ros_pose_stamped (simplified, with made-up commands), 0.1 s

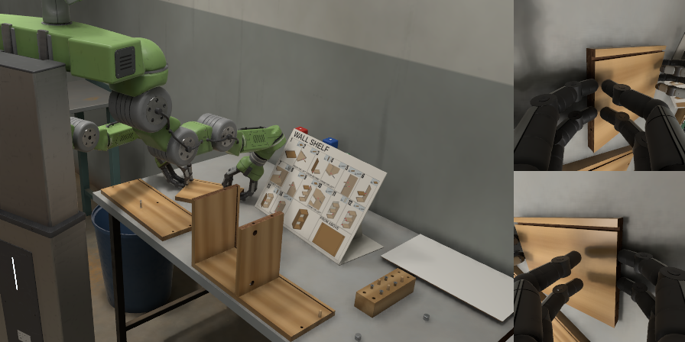R 624 -163 29, -9 49 -87, 14 -86 -50, 40, tips 18 -28 147, 18 28 147, -18 29 147, -18 -28 147. L 593 23 29, 12 -66 -74, 13 -73 67, 3, tips 18 9 147, 18 -9 146, -18 -10 147, -18 9 146. Base. Camera -932 -1029 909, 82 41 -41, 47 -88 5
right_pose: {position: {x: 0.6243, y: -0.1634, z: 0.0286}, orientation: {x: -0.963, y: -0.081, z: 0.024, w: 0.255}}
right_gripper: {position: 0.0400}
right_thumb: {thumb_x: 0.0180, thumb_y: -0.0276, thumb_z: 0.1471}
right_index: {index_x: 0.0184, index_y: 0.0284, index_z: 0.1468}
right_middle: {middle_x: -0.0184, middle_y: 0.0289, middle_z: 0.1467}
right_ring: {ring_x: -0.0184, ring_y: -0.0284, ring_z: 0.1465}
left_pose: {position: {x: 0.5933, y: 0.0225, z: 0.0289}, orientation: {x: 0.930, y: 0.083, z: 0.032, w: 0.357}}
left_gripper: {position: 0.0028}
left_thumb: {thumb_x: 0.0182, thumb_y: 0.0094, thumb_z: 0.1466}
left_index: {index_x: 0.0184, index_y: -0.0093, index_z: 0.1464}
left_middle: {middle_x: -0.0184, middle_y: -0.0096, middle_z: 0.1467}
left_ring: {ring_x: -0.0184, ring_y: 0.0089, ring_z: 0.1464}
base: {forward: 0.0000, left: 0.0000, turn_left: 0.000}

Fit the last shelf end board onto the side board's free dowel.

right_pose: {position: {x: 0.6234, y: -0.1579, z: 0.0286}, orientation: {x: -0.963, y: -0.081, z: 0.024, w: 0.256}}
right_gripper: {position: 0.0394}
right_thumb: {thumb_x: 0.0180, thumb_y: -0.0277, thumb_z: 0.1470}
right_index: {index_x: 0.0184, index_y: 0.0278, index_z: 0.1467}
right_middle: {middle_x: -0.0184, middle_y: 0.0285, middle_z: 0.1466}
right_ring: {ring_x: -0.0184, ring_y: -0.0285, ring_z: 0.1465}
left_pose: {position: {x: 0.5933, y: 0.0188, z: 0.0271}, orientation: {x: 0.930, y: 0.083, z: 0.033, w: 0.357}}
left_gripper: {position: 0.0027}
left_thumb: {thumb_x: 0.0182, thumb_y: 0.0093, thumb_z: 0.1467}
left_index: {index_x: 0.0184, index_y: -0.0094, index_z: 0.1464}
left_middle: {middle_x: -0.0184, middle_y: -0.0088, middle_z: 0.1465}
left_ring: {ring_x: -0.0184, ring_y: 0.0092, ring_z: 0.1465}
